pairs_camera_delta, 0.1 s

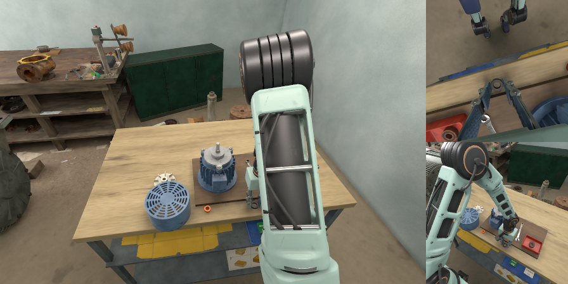R 167 240 778, 0 77 64, -99 7 -8, 32. Base. Head -7 40. Camera 710, 0 -76 -65

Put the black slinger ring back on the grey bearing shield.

position x=+0 y=+0 z=+0 grip=-32 | head pan=+0.0 tilt=-0.1
